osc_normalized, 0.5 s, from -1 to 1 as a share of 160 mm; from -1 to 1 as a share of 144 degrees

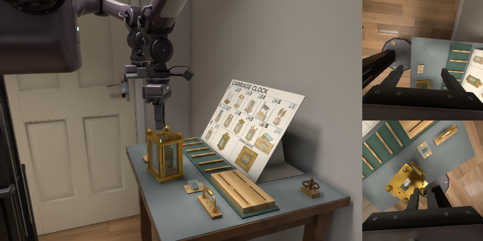R 336 -42 191, 0 -1 -100, -47 -88 0, 16. L 330 231 222, 0 0 -100, 100 1 0, 91. Base. Camera 168 -739 411, 30 91 -28, 95 -32 0

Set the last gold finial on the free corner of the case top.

[0.004, 0.003, -0.106, 0.001, 0.000, 0.008, 1.00, 0.001, -0.003, 0.000, 0.000, 0.000, 0.000, -0.66, 0.000, 0.000, 0.000]
